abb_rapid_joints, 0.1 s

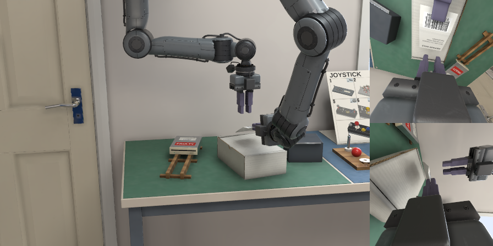R joints 16 39 -94 71 24 40 -56, 275 -73 155, 31 94 -17, 5 16 99, 0. L joints -6 5 -39 99 -5 -91 -62, 302 20 193, 0 0 -100, -95 30 0, 18. Torso joints 774. Base. Camera -772 -1145 584, 55 79 -27, 81 -58 -2
T_ROB_R: MoveAbsJ [16.0,38.6,-94.2,71.2,24.3,40.4,-56.4], vmax, fine, tool0;
T_ROB_R: g_MoveTo 0.3;
T_ROB_L: MoveAbsJ [-5.9,5.0,-39.4,98.6,-5.4,-91.1,-62.5], vmax, fine, tool0;
T_ROB_L: g_MoveTo 18.4;
Set_torso [774.1];
Set_base [0.0,0.0,0.0];

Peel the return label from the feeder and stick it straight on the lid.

T_ROB_R: MoveAbsJ [16.1,38.5,-94.4,70.9,24.1,40.7,-56.4], vmax, fine, tool0;
T_ROB_R: g_MoveTo 0.0;
T_ROB_L: MoveAbsJ [-6.3,4.6,-38.4,98.5,-5.7,-90.9,-63.2], vmax, fine, tool0;
